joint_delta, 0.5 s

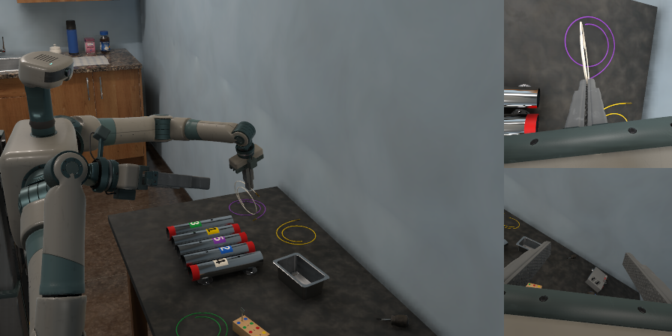R joints 16 71 61 141 -82 91 9, 394 -428 575, 92 25 -29, 35 -86 37, 128. L joints 73 42 -71 84 58 -98 152, 723 386 156, 16 28 -95, 88 39 27, 1. Torso joints 746. Base. Camera 270 -1503 1085, 22 89 -40, 97 -23 2

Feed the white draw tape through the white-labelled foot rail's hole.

L506502500502496493498499 B500500500
